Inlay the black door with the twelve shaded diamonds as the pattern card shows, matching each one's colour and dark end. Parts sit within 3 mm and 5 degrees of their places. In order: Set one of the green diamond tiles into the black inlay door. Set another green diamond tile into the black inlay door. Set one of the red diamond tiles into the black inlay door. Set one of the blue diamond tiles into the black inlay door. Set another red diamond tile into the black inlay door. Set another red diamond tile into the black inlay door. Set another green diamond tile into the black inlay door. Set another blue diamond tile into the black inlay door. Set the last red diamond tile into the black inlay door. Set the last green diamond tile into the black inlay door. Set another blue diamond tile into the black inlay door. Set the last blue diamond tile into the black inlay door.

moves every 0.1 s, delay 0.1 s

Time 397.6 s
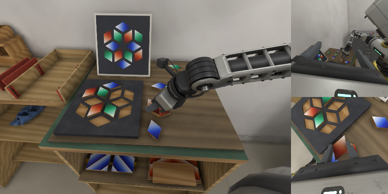C543 R500586335458581541569500572042e596525313 L422480294592507539534537414110e380540239 E475543

R477499502501529501500
R478500502500529500500e442498530
R478502504499529500500e441498525
R477504507500529500500e439503519
R477506508500527500500e443505513
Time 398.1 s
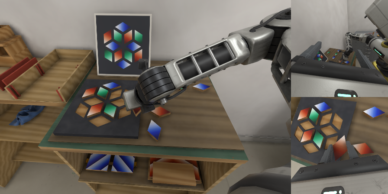C543 R489587337482581556595500531042e565525328 L422480294592507539534537414110e380540239 E475543

R479507507500524500500
R483507506500520501500
R488508504500515500500
R492507503500510500500
R495507502500505500500
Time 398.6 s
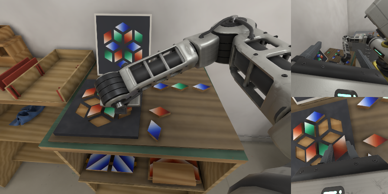C543 R480591339502581558600500497042e546529330 L422480294592507539534537414110e380540239 E475543

R497505501500502500500
hold
hold
hold
R500504500
R499507500
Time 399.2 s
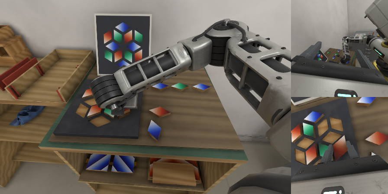C543 R480593340503581558600500496042e544530330 L422480294592507539534537414110e380540239 E475543

R499508500500501500500
R499506500
R500505500
R500505500
R500505500
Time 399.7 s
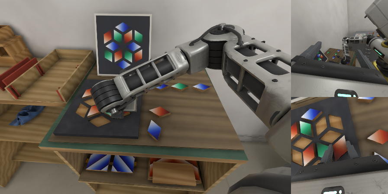C543 R479596340503581559600500495042e544532329 L422480294592507539534537414110e380540239 E475543

R500505500
hold
hold
R500501500
R500497500
R500494501
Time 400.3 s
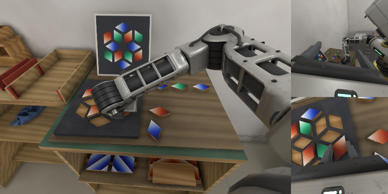C543 R479596340503581558600500495042e544532329 L422480294592507539534537414110e380540238 E475543

R500494500
R500497500
hold
R500499500
hold
hold
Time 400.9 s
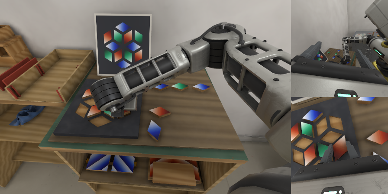C543 R479594340503581558600500495042e544531329 L422480294592507539534537414110e380540239 E475543

hold
R500501500
hold
R500503500
R500504500
R500505500
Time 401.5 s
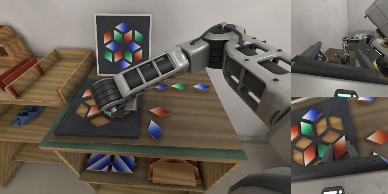C543 R479595340503581558600500495042e544532329 L422480294592507539534537414110e380540239 E475543

R500505500
R500505500
R500505500
hold
hold
R500497500
